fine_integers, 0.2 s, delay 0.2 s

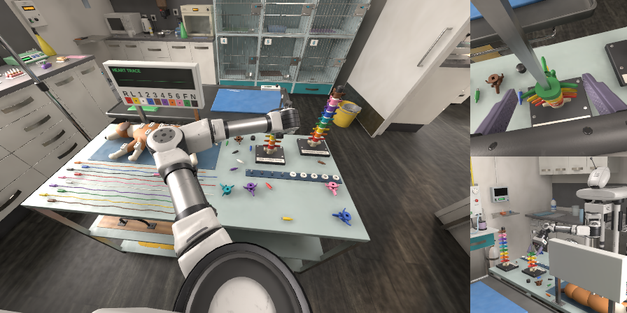R 846 -116 163, 70 0 -71, 0 -100 0, 92. Base. Camera 250 8 603, 69 7 -72, 10 -100 0
84641,-11644,16295,29052,73,11944,9194,0,0,0

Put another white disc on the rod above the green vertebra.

81085,-11884,19065,29052,67,11936,9194,18,-19,-3
